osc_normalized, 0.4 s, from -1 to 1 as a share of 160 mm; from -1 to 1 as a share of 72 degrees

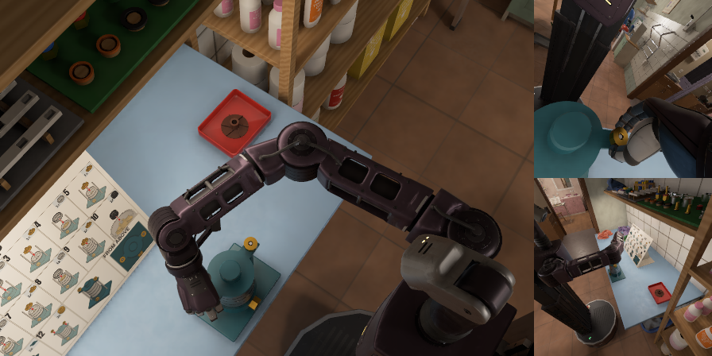R 391 133 170, 0 0 -100, -88 47 0, 23, tips 12 20 104, 20 56 105, 5 56 106, -9 34 55, -18 33 50. Base. Camera 160 277 1305, 23 -33 -91, -81 -59 1

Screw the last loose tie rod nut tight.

[0.001, -0.003, -0.006, 0.001, -0.006, -0.574, 0.85, 0.006, 0.046, -0.016, -0.001, -0.025, -0.007, 0.000, -0.026, -0.009, 0.000, 0.000, -0.020, 0.005, 0.006, -0.022, 0.000, 0.000, 0.000]
